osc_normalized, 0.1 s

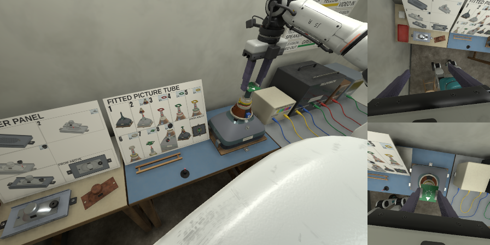R 400 -564 292, 0 -1 -100, -27 -96 0, 55. L 364 242 545, 0 0 -100, 0 -100 0, 128. Base. Head -36 46. Camera 135 -47 616, 56 -40 -72, -58 -81 0

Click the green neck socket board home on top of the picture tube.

[0.000, 0.000, -0.005, 0.000, 0.000, 0.000, 0.30, 0.000, 0.000, 0.000, 0.000, 0.000, 0.000, -1.00, 0.000, 0.000, 0.000, 0.000, 0.000]
